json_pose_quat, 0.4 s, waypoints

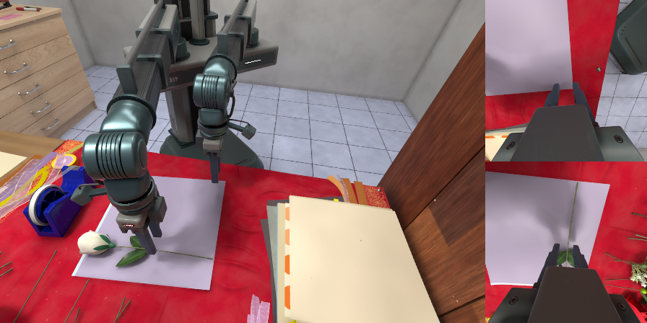R 665 -488 694, -1 0 -100, 78 -62 -1, 26. L 569 -282 695, 0 0 -100, -78 62 1, 26. Camera 960 -498 1158, -58 45 -68, 58 82 5
{"right": {"position": [0.665, -0.488, 0.694], "rotation": [0.003, -0.901, -0.434, 0.004], "gripper": 0.026}, "left": {"position": [0.569, -0.282, 0.695], "rotation": [0.001, 0.435, -0.900, -0.003], "gripper": 0.026}}

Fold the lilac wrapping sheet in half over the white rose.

{"right": {"position": [0.588, -0.483, 0.694]}, "left": {"position": [0.570, -0.284, 0.695], "rotation": [0.001, 0.439, -0.898, -0.003]}}
